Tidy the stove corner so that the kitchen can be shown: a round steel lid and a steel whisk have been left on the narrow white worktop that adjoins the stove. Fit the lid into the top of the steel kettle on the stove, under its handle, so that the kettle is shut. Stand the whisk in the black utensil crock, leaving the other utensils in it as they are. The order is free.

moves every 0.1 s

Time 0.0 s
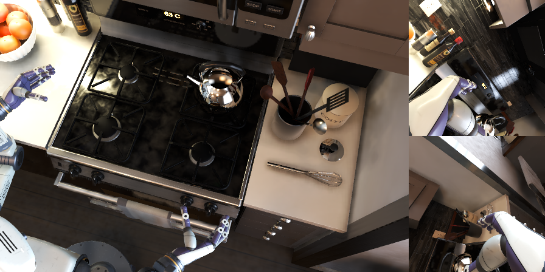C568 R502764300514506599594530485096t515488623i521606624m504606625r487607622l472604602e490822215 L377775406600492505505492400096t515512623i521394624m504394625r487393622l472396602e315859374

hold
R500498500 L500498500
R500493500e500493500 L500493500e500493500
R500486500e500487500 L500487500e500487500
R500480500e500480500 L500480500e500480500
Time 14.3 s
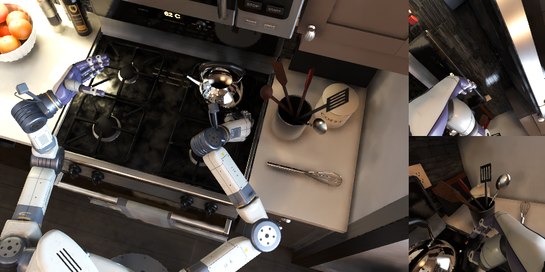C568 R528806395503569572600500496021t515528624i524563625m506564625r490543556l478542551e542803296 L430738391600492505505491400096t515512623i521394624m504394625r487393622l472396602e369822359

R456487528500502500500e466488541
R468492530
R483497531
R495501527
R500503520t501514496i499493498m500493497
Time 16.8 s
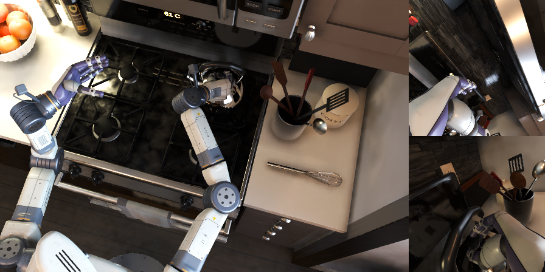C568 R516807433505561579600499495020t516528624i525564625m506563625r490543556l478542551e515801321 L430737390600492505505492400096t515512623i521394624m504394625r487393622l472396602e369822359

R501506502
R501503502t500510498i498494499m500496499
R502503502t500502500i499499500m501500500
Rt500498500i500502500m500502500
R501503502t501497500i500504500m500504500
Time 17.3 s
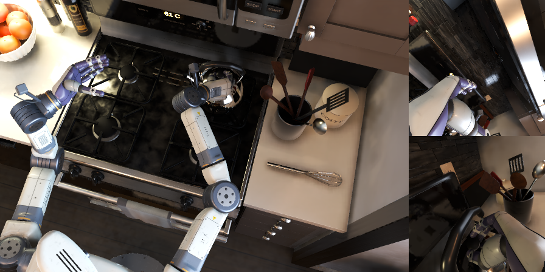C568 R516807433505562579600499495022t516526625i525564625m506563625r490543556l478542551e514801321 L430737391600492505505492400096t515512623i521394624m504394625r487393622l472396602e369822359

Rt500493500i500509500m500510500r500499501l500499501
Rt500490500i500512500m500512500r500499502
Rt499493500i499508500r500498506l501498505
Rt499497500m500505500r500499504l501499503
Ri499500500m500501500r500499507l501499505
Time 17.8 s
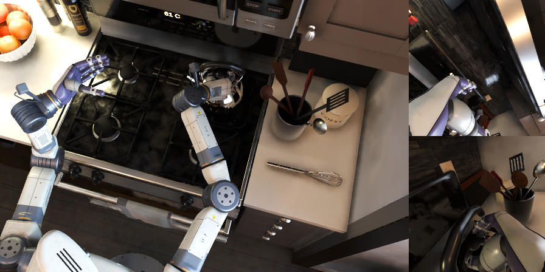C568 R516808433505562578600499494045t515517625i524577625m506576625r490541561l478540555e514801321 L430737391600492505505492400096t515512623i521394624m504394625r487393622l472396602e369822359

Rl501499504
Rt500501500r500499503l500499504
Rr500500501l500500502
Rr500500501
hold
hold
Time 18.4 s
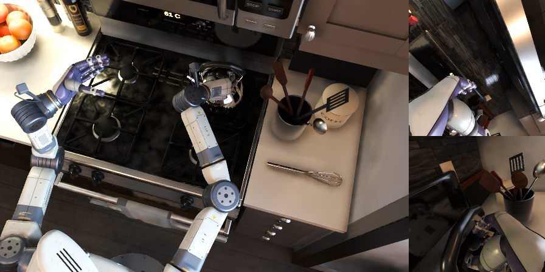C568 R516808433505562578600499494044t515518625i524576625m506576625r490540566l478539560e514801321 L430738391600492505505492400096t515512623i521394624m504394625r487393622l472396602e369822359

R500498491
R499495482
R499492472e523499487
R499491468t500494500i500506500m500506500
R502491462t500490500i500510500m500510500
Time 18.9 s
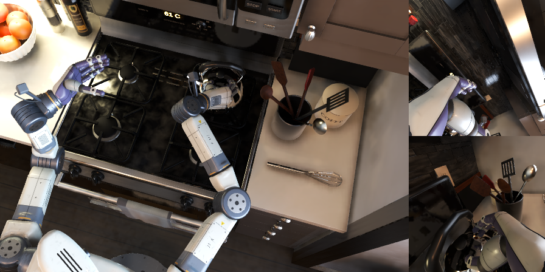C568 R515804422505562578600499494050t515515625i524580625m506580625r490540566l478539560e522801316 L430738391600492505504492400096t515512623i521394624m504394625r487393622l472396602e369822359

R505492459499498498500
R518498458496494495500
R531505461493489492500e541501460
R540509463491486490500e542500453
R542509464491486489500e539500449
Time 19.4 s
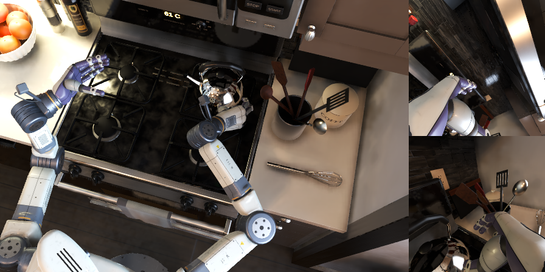C568 R528805402501569573599487510063t515508625i524586625m506586625r490540566l478539560e540802299 L431737391600492505504492400096t515512623i521394624m504394625r487393622l472396602e369822359

R542510465491486489500e534501448
R541510466491486490500e529499448
R541510465491486490500
R541510465491486489500
R542510465491486489500
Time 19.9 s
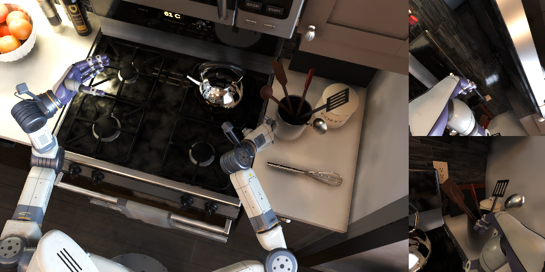C568 R548811384499579561589473536063t515508625i524586625m506586625r490540566l478539560e554802273 L430738391600492505505492400096t515512623i521394624m504394625r487393622l472396602e369822359

R542510465491486489500
R542509466491486490500
R543509468492486490500
R544509471492486490500
R543509473491486489500
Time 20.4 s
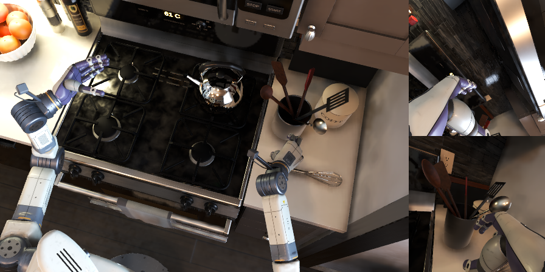C568 R570816367501587549572466560063t515508625i524586625m506586625r490540566l478539560e559801249 L430737391600492505505492400096t515512623i521394624m504394625r487393622l472396602e369822359

R544508475491486489500
R545508476491486489500
R546508478492486489500
R547508479491486489500
R546508480491486489500
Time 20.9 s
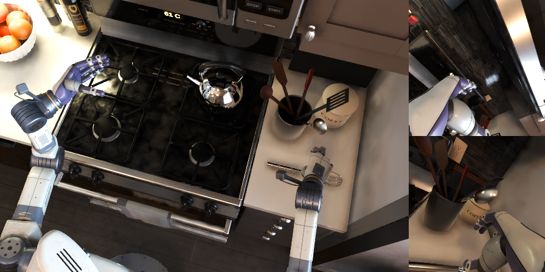C568 R593820355507593535548466581063t515508625i524586625m506586625r490540566l478539560e558800240 L430737391600492505505492400096t515512623i521394624m504394625r487393622l472396602e369822359

R546508479491486489500e501497499
R545508480492487489500e501498503
R541509482493488489500e500500506
R532515487494490492500e500503507
R521519493496493495500e501502507
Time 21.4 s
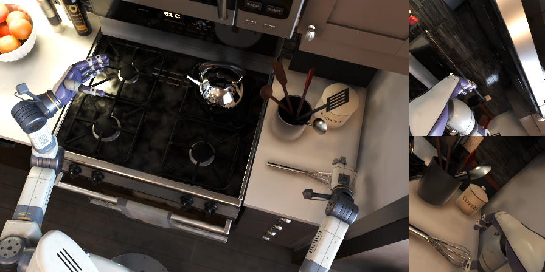C568 R613826346516595526525470592063t515508625i524586625m506586625r490540566l478539560e558800242 L430738391600492505505492400096t515512623i521394624m504394625r487393622l472396602e369822359

R511520499
R504516501
R500510501
hold
R500500500
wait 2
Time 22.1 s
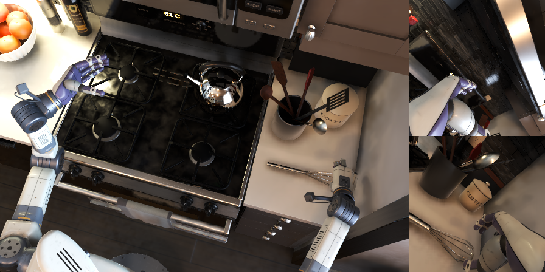C568 R615831346517595526523471593063t515508625i524586625m506586625r490540566l478539560e559801243 L430738391600492505505492400096t515512623i521394624m504394625r487393622l472396602e369822359

R501509502499500499500
R502517503
R502525504
R503526505
R502523504
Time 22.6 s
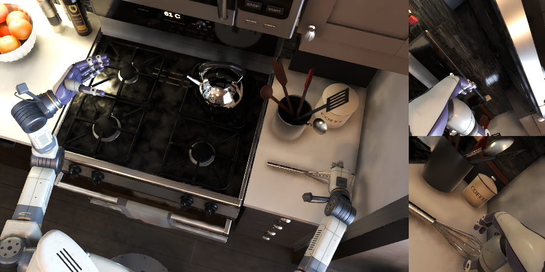C568 R616841348518595525523472593063t515508625i524586625m506586625r490540566l478539560e558803245 L430738391600492505505492400096t515512623i521394624m504394625r487393622l472396602e369822359

R502517503
R501509501
hold
hold
Rt500505500i500495500m500495500
hold
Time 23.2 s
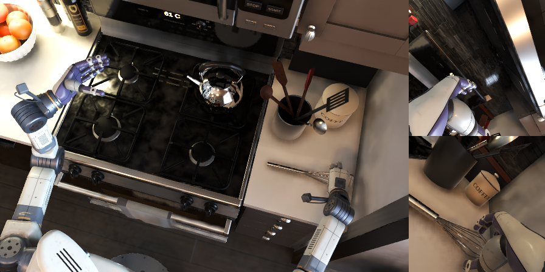C568 R616844348518595525523471593061t515509625i524585625m506585625r490540566l478539560e558804246 L430738391600492505505492400096t515512623i521394624m504394625r487393622l472396602e369822359

Ri500495500m500495500
Rt500504500i500495500m500495500
Ri500495500m500495500
Rt500504500i500495500m500495500
Rt500504500i500495500m500496500
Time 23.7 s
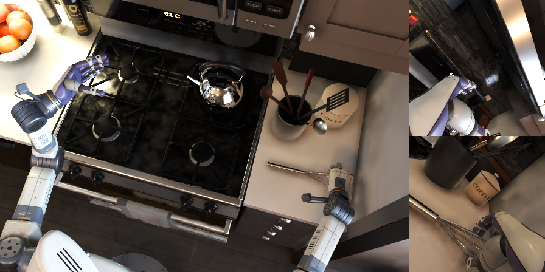C568 R616844348518595525523471593047t515515625i524577625m506576625r490540566l478539560e558804246 L430738391600492505505492400096t515512623i521394624m504394625r487393622l472396602e369822359

Rt500499500i500495500m500496500
Rt500506499i499498500m500498500
Rt501518497i499494499m500494498r500500497l501500498
Rt502529493i499489497m500490496
Rt502529493i499487497m500488496r500500497l501500497
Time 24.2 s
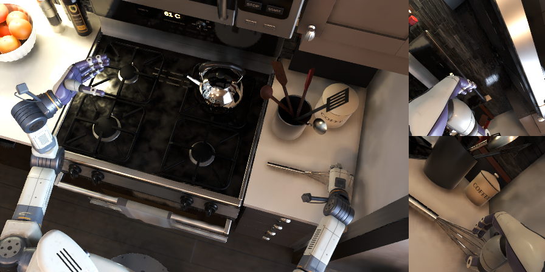C568 R616844348518595525523471593043t515517624i524575625m506575625r490540564l479539558e558804246 L430738391600492505505492400096t515512623i521394624m504394625r487393622l472396602e369822359

R499499500t502529493i498484497m500485496r500500497
R497493500499500497500l501500497
R495486500499500493500r500500497
R492478499498500490500m499486496l500500498
R490473498498499487500r500501497l500500498
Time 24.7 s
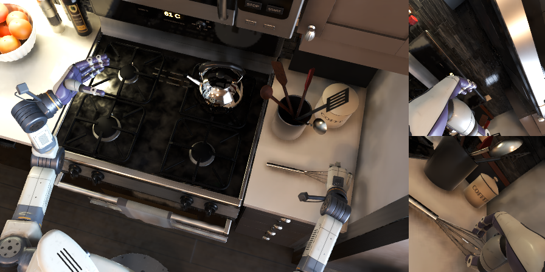C568 R615840348525594523521471593041t515517624i523574625m507573625r490540560l479539554e558802243 L430738391600492505505492400096t515512623i521394624m504394625r487393622l472396602e369822359

R487467498497499484500
R486463498497500482500r500501498l500501498
R483461499497500482500
R481462500497499481500
R478461502497498481500t503529492i499486497r500501499l500501499
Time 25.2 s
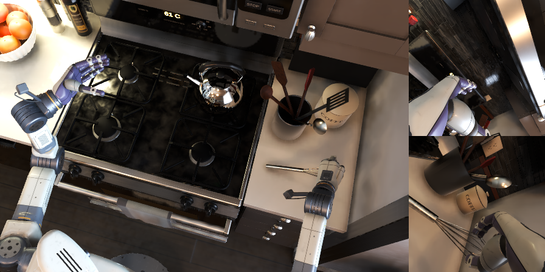C568 R608821348552583519511471595041t515517624i523574625m506573625r490541557l479540552e558799237 L430738391600492505505492400096t515512623i521394624m504394625r487393622l472396602e369822359

R477462502497498481500
R475463504497498481500
R475463506497498480500r499501499l500501500
R475462511497497481500
R477462515497496481500e500496517
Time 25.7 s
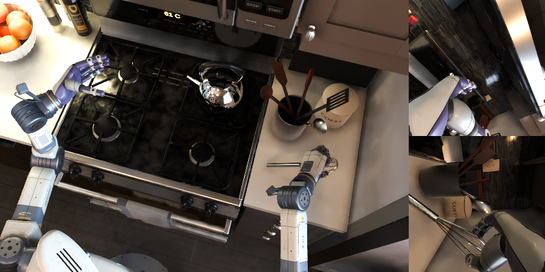C568 R597801350576562518498475597041t515518624i523574626m506573625r490542556l478542551e558798239 L430738391600492505505492400096t515512623i521394624m504394625r487393622l472396602e369822359

R479461522498495482500e500495524
R481460527498494482500e500494529
R482459531498494482500e499493533
R483459533498494482500
R484459533498494483500
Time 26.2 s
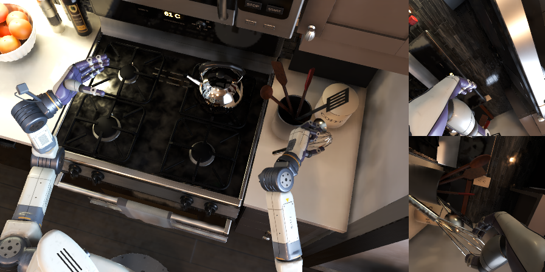C568 R588780364590536524482482597041t516518624i523574626m506573625r489543556l478542551e558795253 L430738391600492505505492400096t515512623i521394624m504394625r487393622l472396602e369822359

R486459533498494484500
R487459532498494484500t501529493
R487460533498494484500
R487465531498494484500
R488473531499494486500
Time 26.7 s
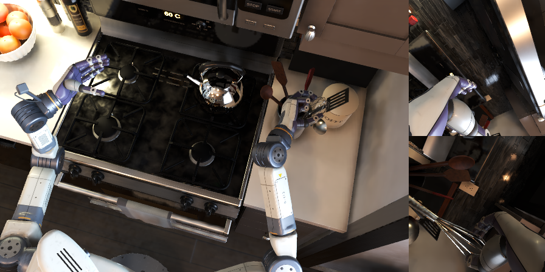C568 R581759381594512532468493595041t515518624i523574626m506573625r489543556l478542551e555790270 L430738391600492505505491400096t515512623i521394624m504394625r487393622l472396602e369822359

R489485530499495488500
R490495528499496489500
R492501524499497491500
R494503517499498494500
R496502509
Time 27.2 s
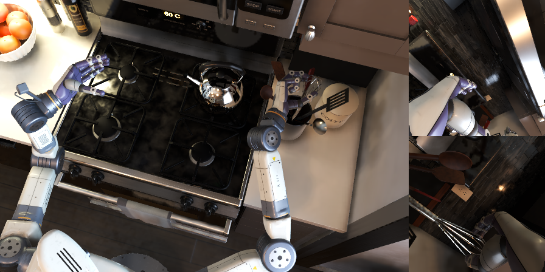C568 R577755394592497538462501592041t515518625i523574626m506573625r489543556l478542551e551788280 L430738391600492505505491400096t515512623i521394624m504394625r487393622l472396602e369822359

hold
hold
hold
hold
R501508499501500500500
R501517499e504506492
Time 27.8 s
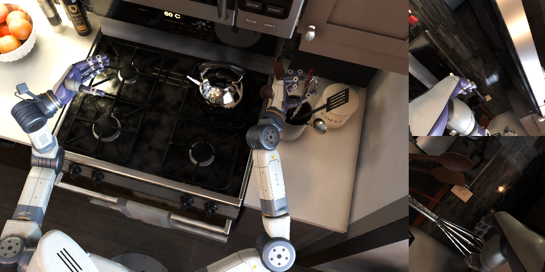C568 R576756395592496538462500592041t515518625i523574626m506573625r489543556l478542551e551789280 L430738391600492505505491400096t515512623i521394624m504394625r487393622l472396602e369822359

R502525498
R501528497
R501532496
R500532496
R500533497
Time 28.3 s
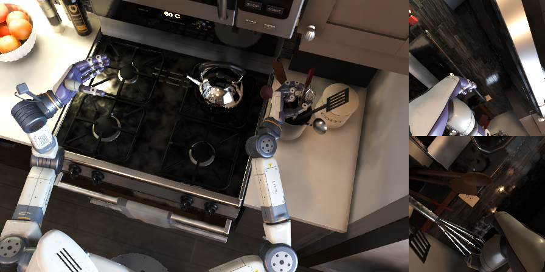C568 R577771393592496538462500592041t515518625i523574626m506573625r489543556l478542551e554795275 L430738391600492505505491400096t515512623i521394624m504394625r487393622l472396602e369822359

R500533498
R499533500
R500530500
R499525500
R500519500
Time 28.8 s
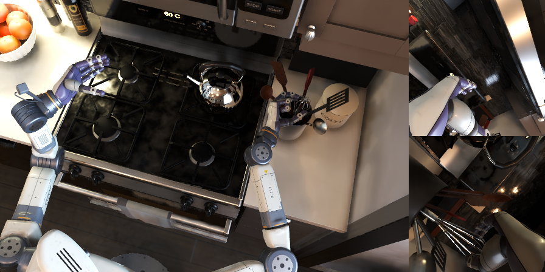C568 R577787393592496538462500592041t515518625i523574626m506573625r489543556l478542551e554802273 L430738391600492505505491400096t515512623i521394624m504394625r487393622l472396602e369822359

R500514500
R500512500t501522495i500489498m500490497
R500507500t500508499i500496499m500497499
Rt500499500i500501500m500501500
Rt500497500i499503500m500503500
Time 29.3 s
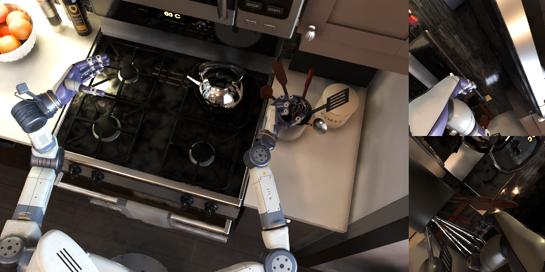C568 R577792393592496538462500592044t515516625i524575626m506575625r489543556l478542551e554804272 L430738391600492505505492400096t515512623i521394624m504394625r487393622l472396602e369822359

Rt500496500i499505500m500505500
Rt500485499i500517499m500516500r500500503l501498502
Rt500483500i500518500m500518500r500499504l500499503
Rt500488500r501498507l501498505
Rt500496500i500504500r500499504l500500504
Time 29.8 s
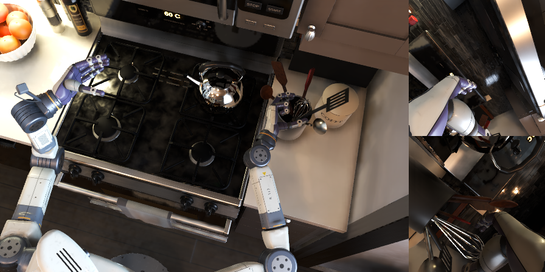C568 R577792393592496538462500592080t515499625i523594626m507594625r490541561l478540554e554804272 L430738391600492505505492400096t515512623i521394624m504394625r487393622l472396602e369822359

Rr500501503l500500502
Rr500500502l500500502
Rr500500502
hold
Rr500499501l501500501
Rr500499501
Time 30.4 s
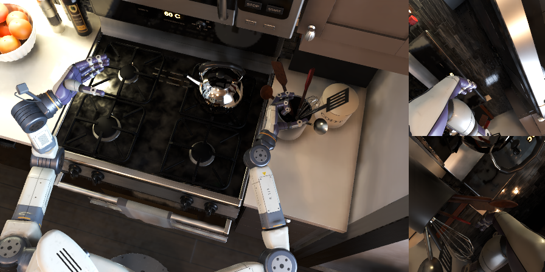C568 R577792393592496538462500592081t515499624i523595625m507595625r490540565l479540559e554804272 L430738391600492505505492400096t515512623i521394624m504394625r487393622l472396602e369822359

Rl501500501
R497497498
R491493496
R485487492e502491496
R480483489e502491495
R480479484e502492494
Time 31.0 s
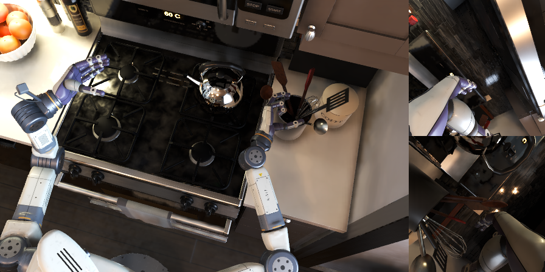C568 R571787390592496538462500592081t515499624i523595625m507595625r490540566l479540559e555802271 L430738391600492505505492400096t515512623i521394624m504394625r487393622l472396602e369822359

R482477479500500501500e504492488
R486476473
R489474468
R490474468
R492478471
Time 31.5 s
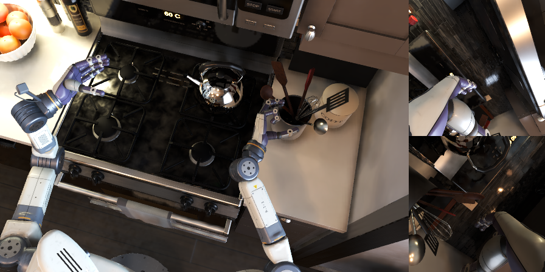C568 R564775376592497539461500592081t515499624i523595625m507595625r490540566l479540559e557798263 L430737391600492505504492400096t515512623i521394624m504394625r487393622l472396602e369822359

R494483478
R496488485
R498493492
hold
hold
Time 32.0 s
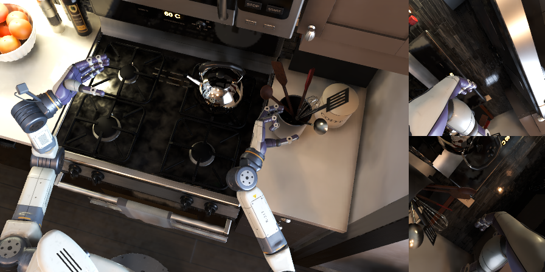C568 R562769369592497538462500592081t515499624i523595625m507595625r490540566l479540559e558796258 L430738391600492505505492400096t515512623i521394624m504394625r487393622l472396602e369822359

R500500500
hold
hold
hold
hold
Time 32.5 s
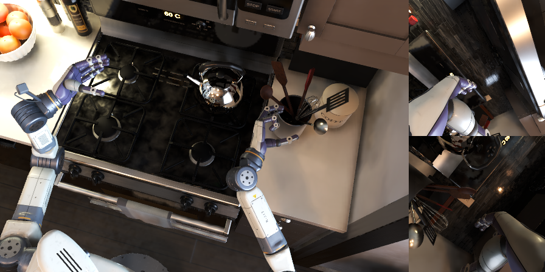C568 R562769369592497538462500592081t515499624i523595625m507595625r490540566l479540559e558796258 L430738391600492505505492400096t515512623i521394624m504394625r487393622l472396602e369822359

hold
hold
hold
hold
hold
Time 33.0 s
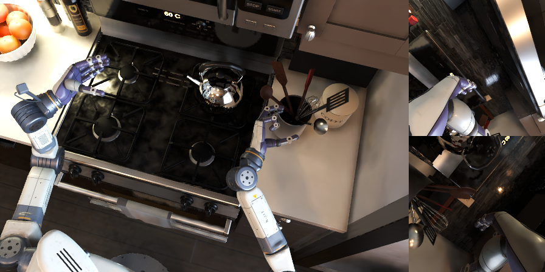C568 R562769369592497538462500592081t515499624i523595625m507595625r490540566l479540559e558796258 L430738391600492505505492400096t515512623i521394624m504394625r487393622l472396602e369822359

done
